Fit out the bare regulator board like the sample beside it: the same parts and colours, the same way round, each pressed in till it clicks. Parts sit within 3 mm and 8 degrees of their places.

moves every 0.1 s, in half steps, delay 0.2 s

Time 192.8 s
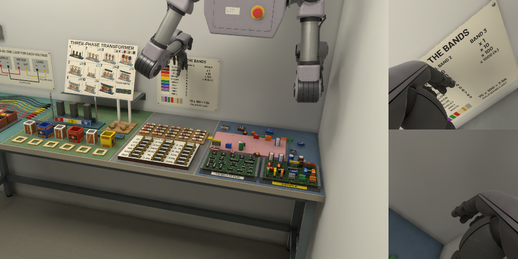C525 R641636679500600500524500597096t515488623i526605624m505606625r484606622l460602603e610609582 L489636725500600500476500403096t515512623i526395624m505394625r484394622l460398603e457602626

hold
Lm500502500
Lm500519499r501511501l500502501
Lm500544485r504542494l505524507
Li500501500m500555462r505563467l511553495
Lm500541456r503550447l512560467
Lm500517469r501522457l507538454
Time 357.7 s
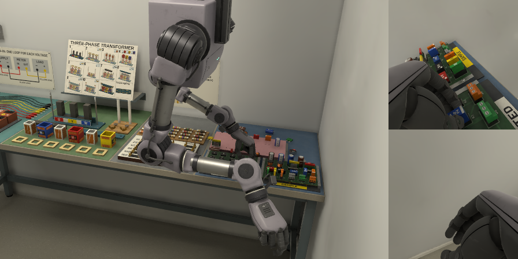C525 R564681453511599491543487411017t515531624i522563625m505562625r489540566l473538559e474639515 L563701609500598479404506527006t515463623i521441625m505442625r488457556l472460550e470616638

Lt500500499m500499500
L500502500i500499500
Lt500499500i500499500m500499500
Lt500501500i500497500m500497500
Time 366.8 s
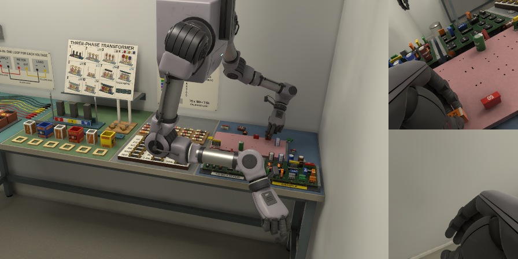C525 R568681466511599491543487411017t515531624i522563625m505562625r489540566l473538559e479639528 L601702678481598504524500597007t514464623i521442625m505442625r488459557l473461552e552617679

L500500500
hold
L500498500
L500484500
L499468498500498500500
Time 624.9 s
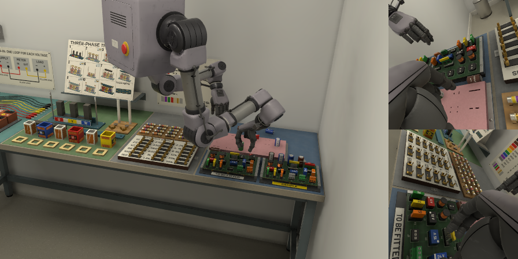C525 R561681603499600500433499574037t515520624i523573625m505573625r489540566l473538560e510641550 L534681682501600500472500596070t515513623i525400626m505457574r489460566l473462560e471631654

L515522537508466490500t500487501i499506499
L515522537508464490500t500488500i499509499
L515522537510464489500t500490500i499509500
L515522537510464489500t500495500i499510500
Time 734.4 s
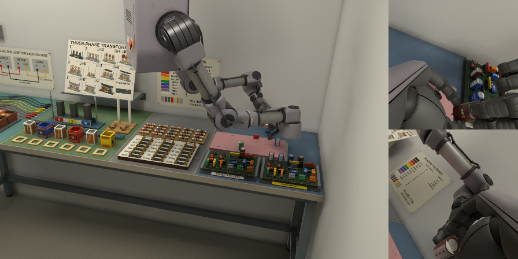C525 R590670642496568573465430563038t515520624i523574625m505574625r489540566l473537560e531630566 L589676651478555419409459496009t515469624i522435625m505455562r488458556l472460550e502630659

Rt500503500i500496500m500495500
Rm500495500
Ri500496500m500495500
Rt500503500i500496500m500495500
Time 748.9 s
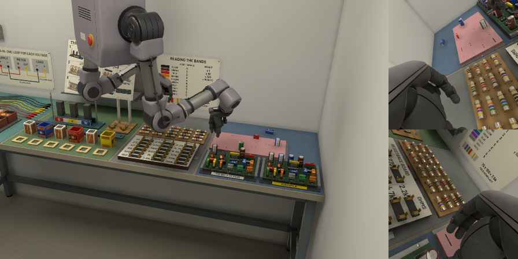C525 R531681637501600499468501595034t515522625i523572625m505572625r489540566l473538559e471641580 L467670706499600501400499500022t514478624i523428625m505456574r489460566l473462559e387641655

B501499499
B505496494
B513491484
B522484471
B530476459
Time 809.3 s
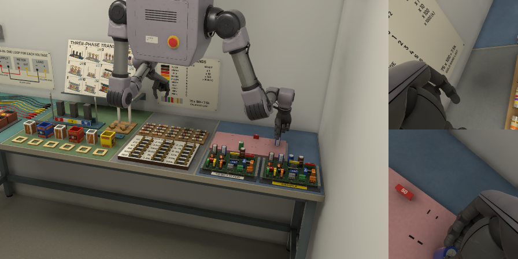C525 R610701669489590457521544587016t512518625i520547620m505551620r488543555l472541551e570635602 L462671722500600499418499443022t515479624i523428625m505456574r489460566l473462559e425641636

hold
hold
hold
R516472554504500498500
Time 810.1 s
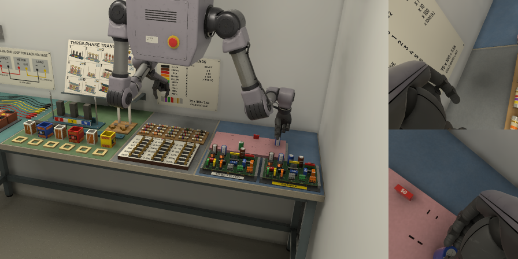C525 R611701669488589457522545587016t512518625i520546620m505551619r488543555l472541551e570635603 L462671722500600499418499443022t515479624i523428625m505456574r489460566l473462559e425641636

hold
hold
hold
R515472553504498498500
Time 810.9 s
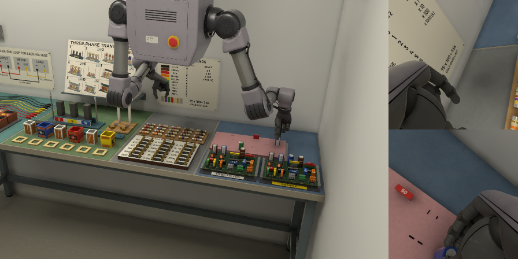C525 R610701669488589456521545587016t512518625i520546620m505551620r488543555l472541551e570635603 L462671722500600499418499443022t515479624i523428625m505456574r489460566l473462559e425641636

hold
hold
hold
hold
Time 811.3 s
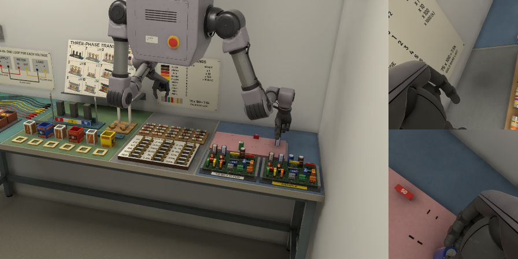C525 R611701669488589456521545587016t512518625i520546620m505551620r488543555l472541551e570635603 L462671722500600499418499443022t515479624i523428625m505456574r489460566l473462559e425641636

hold
R515474553
hold
R515472553504500498500
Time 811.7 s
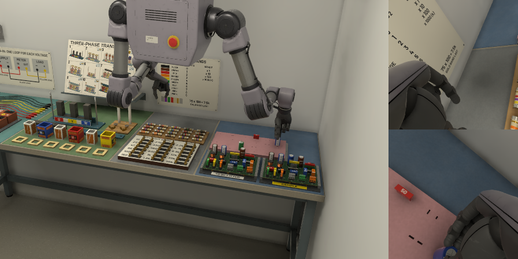C525 R611701669488589456521545587016t512518625i520546620m505551620r488543555l472541551e570635603 L462671722500600499418499443022t515479624i523428625m505456574r489460566l473462559e425641636

hold
hold
R515472553503498497500
hold
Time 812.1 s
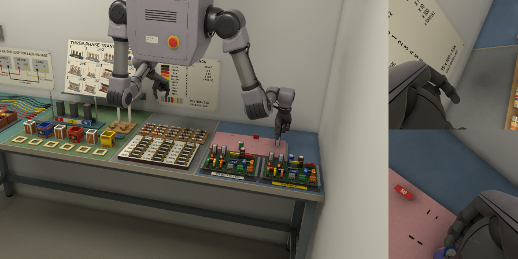C525 R611701669488589456522546586016t512518625i520546620m505551620r488543555l472541551e570635603 L462671722500600499418499443022t515479624i523428625m505456574r489460566l473462559e425641636

hold
hold
hold
R515474553
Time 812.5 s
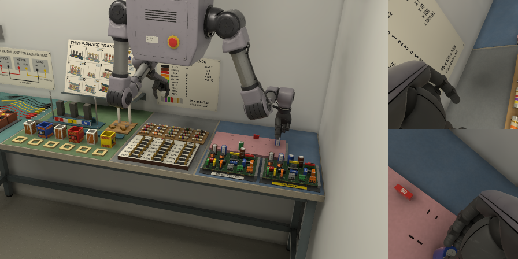C525 R611701669489589455521546586016t512518625i520546620m505551620r488543555l472541551e570636604 L462671722500600499418499443022t515479624i523428625m505456574r489460566l473462559e425641636

hold
hold
hold
hold
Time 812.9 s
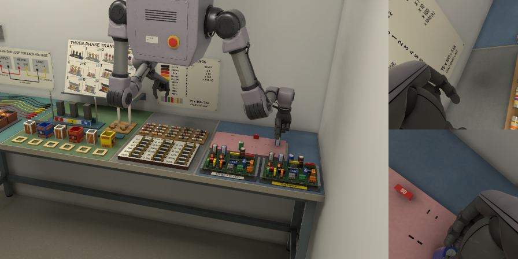C525 R611701669489589455521546586016t512518625i520546620m505551620r488543555l472541551e570636604 L462671722500600499418499443022t515479624i523428625m505456574r489460566l473462559e425641636

hold
hold
hold
hold
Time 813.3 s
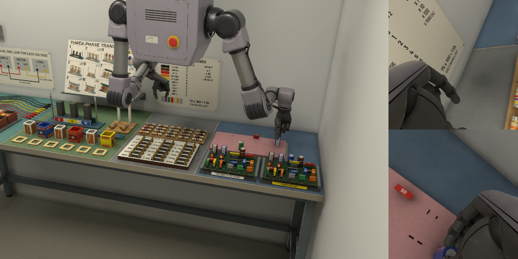C525 R611701669489589455521546586016t512518625i520546620m505551620r488543555l472541551e570636604 L462671722500600499418499443022t515479624i523428625m505456574r489460566l473462559e425641636

R513474553504500498500
hold
hold
hold
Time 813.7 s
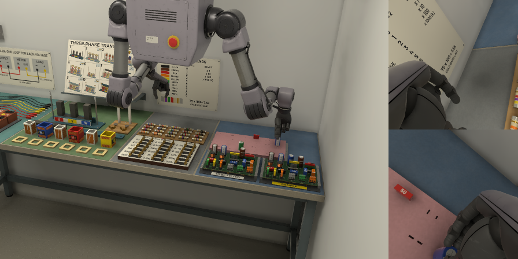C525 R611701669488588455522547586016t512518625i520546620m505551620r488543555l472541551e570636604 L462671722500600499418499443022t515479624i523428625m505456574r489460566l473462559e425641636

R514474555504498498500
hold
hold
hold
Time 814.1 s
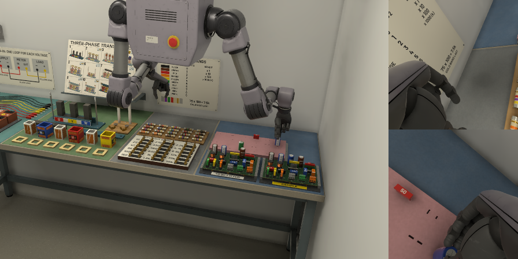C525 R611701669488588454521547585016t512518625i520546620m505551620r488543555l472541551e570636605 L462671722500600499418499443022t515479624i523428625m505456574r489460566l473462559e425641636

R514474555
hold
hold
hold
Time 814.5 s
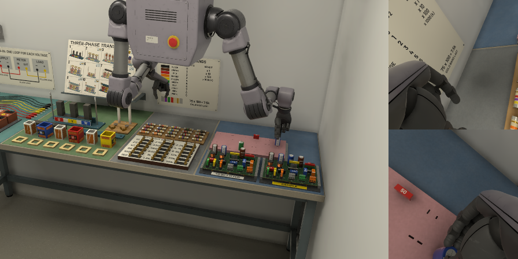C525 R611701669488588454521547585016t512518625i520546620m505551619r488543555l472541551e570636605 L462671722500600499418499443022t515479624i523428625m505456574r489460566l473462559e425641636

hold
hold
hold
R514474555504500498500
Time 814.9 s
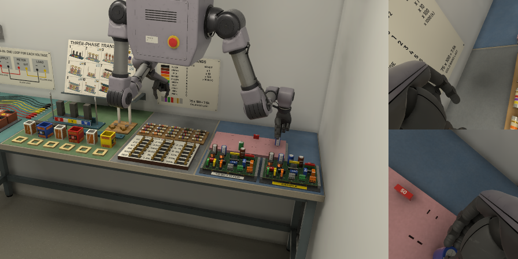C525 R611701669488588454521547585016t512517625i520546619m505551619r488543555l472541551e570636605 L462671722500600499418499443022t515479624i523428625m505456574r489460566l473462559e425641636

hold
hold
hold
hold
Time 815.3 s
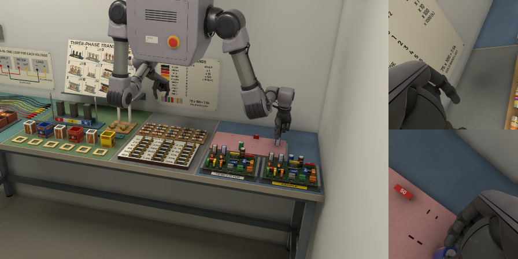C525 R611701669488588453521548585016t512517625i520546619m505551619r488543555l472541551e569636605 L462671722500600499418499443022t515479624i523428625m505456574r489460566l473462559e425641636

hold
hold
hold
hold
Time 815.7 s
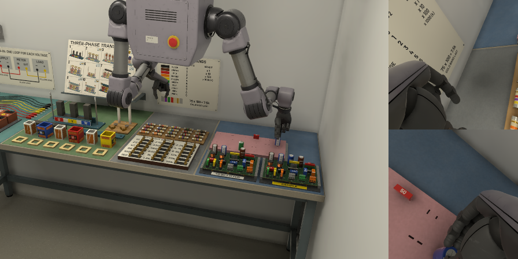C525 R611701669488588454522548585016t512517625i520546619m505551619r488543555l472541551e569636605 L462671722500600499418499443022t515479624i523428625m505456574r489460566l473462559e425641636

R512474556504498498500
hold
R514474555
hold
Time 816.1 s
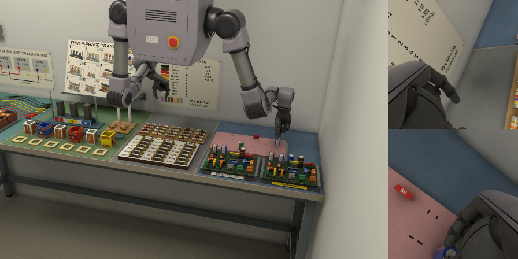C525 R611701669488587453521548585016t512517625i520546619m505551619r488543555l472541551e569636606 L462671722500600499418499443022t515479624i523428625m505456574r489460566l473462559e425641636

hold
hold
R514474555504500500500
hold
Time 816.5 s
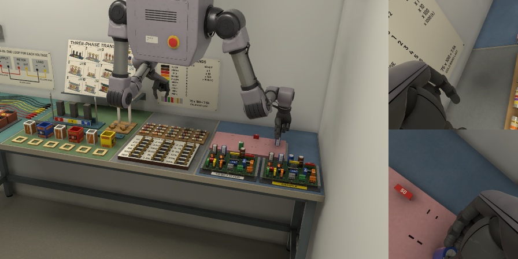C525 R611701669488587453521548585016t512517625i520546619m505551619r488543555l472541551e569636606 L462671722500600499418499443022t515479624i523428625m505456574r489460566l473462559e425641636

hold
hold
hold
hold
hold
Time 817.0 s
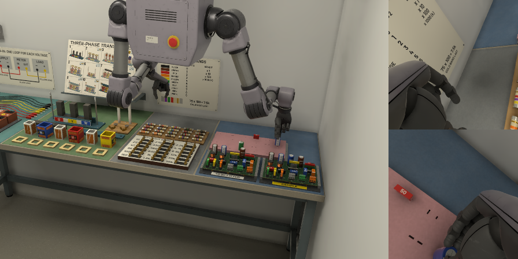C525 R611701669487587453521549585016t512517625i520546619m505551619r488543555l472541551e570636606 L462671722500600499418499443022t515479624i523428625m505456574r489460566l473462559e425641636

R511474554504498498500
hold
hold
R514474555504500498500
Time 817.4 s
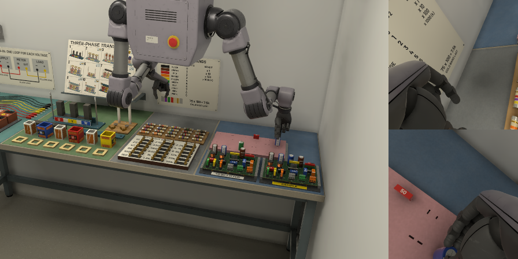C525 R611701669488587453521549585016t512517625i520546619m505551619r488543555l472541551e570636606 L462671722500600499418499443022t515479624i523428625m505456574r489460566l473462559e425641636

hold
hold
hold
hold
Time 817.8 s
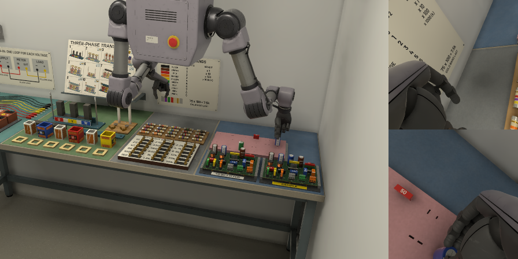C525 R611701669487587452521550584016t512517625i520546619m505551619r488543555l472541551e570636607 L462671722500600499418499443022t515479624i523428625m505456574r489460566l473462559e425641636

hold
hold
hold
hold
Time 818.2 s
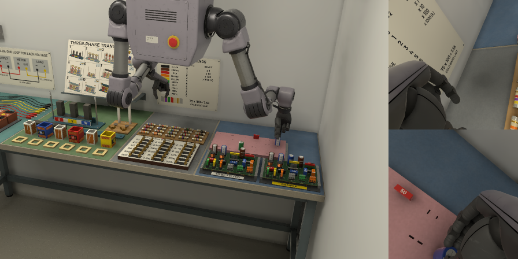C525 R611701669487587452521550584016t512517625i520546619m505551619r488543555l472541551e570636607 L462671722500600499418499443022t515479624i523428625m505456574r489460566l473462559e425641636

hold
hold
R512476556
hold
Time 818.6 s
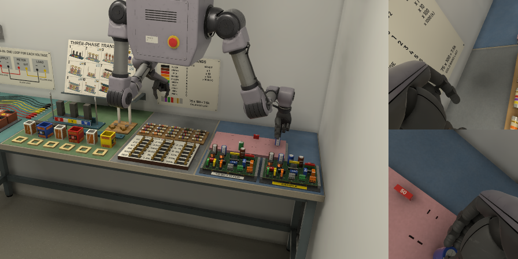C525 R611701669487587452521550584016t512517625i520546619m505551619r488543555l472541551e570636607 L462671722500600499418499443022t515479624i523428625m505456574r489460566l473462559e425641636

R512476556504500498500
hold
R511476554504498498500i499494497
hold
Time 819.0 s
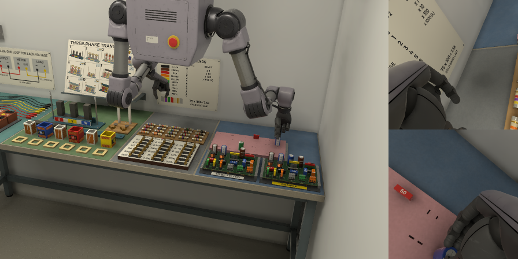C525 R611701669487587452521550584016t512517625i520546619m505551619r488543555l472541551e569636607 L462671722500600499418499443022t515479624i523428625m505456574r489460566l473462559e425641636

hold
hold
hold
R512476556
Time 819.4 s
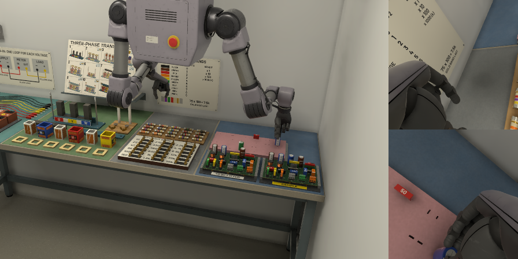C525 R611701669488586451521550584016t512517625i520546619m505551619r488543555l472541551e569636607 L462671722500600499418499443022t515479624i523428625m505456574r489460566l473462559e425641636

hold
R511476554504500498500
hold
hold
hold
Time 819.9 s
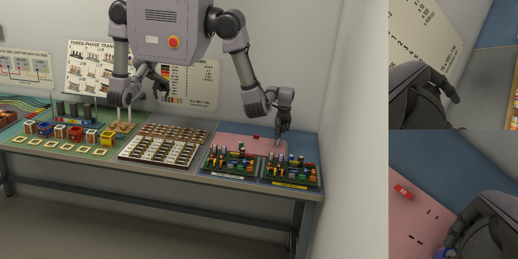C525 R611701669488586451521551584016t512517625i520546619m505551619r488543555l472541551e569636608 L462671722500600499418499443022t515479624i523428625m505456574r489460566l473462559e425641636

hold
hold
hold
hold
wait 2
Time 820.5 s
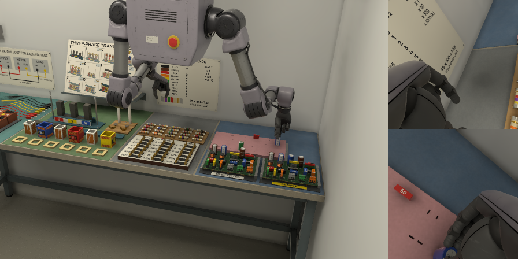C525 R611701669488586451521551584016t512517625i520546619m505551619r488543555l472541551e569636608 L462671722500600499418499443022t515479624i523428625m505456574r489460566l473462559e425641636

hold
hold
hold
R511476554502498499500
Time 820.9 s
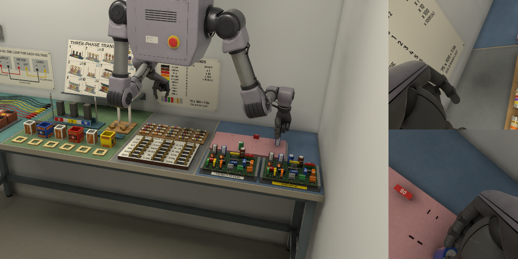C525 R611701669488586451521551584016t512517625i520546619m505551619r488543555l472541551e569636608 L462671722500600499418499443022t515479624i523428625m505456574r489460566l473462559e425641636

hold
hold
R513476553
hold
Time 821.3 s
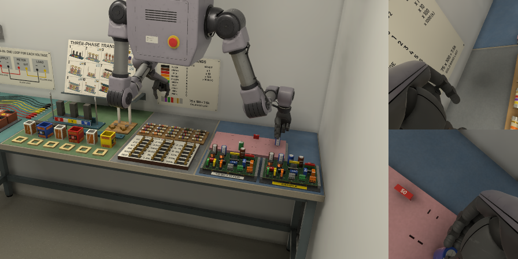C525 R611701669487586450520552583016t512517625i520546619m505551619r488543555l472541551e569636609 L462671722500600499418499443022t515479624i523428625m505456574r489460566l473462559e425641636

hold
hold
hold
hold
hold
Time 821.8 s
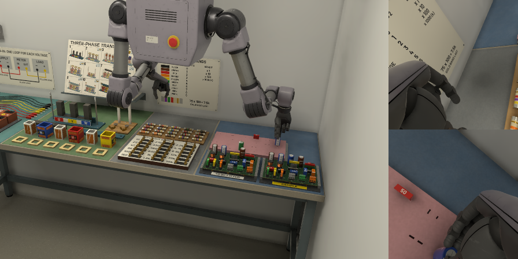C525 R611701669487586450520552583016t512517625i520546619m505551619r488543555l472541551e569636609 L462671722500600499418499443022t515479624i523428625m505456574r489460566l473462559e425641636

hold
R511476554504500498500
hold
hold
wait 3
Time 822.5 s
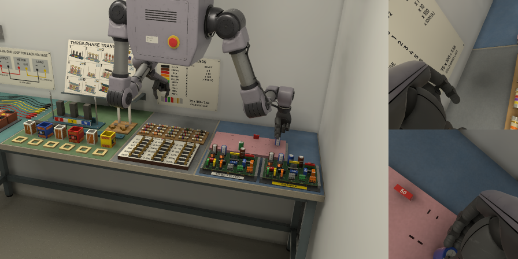C525 R611701669487585450521552583016t512517625i520546619m505551619r488543555l472541551e569636609 L462671722500600499418499443022t515479624i523428625m505456574r489460566l473462559e425641636

hold
hold
hold
hold
R512476545508498499500
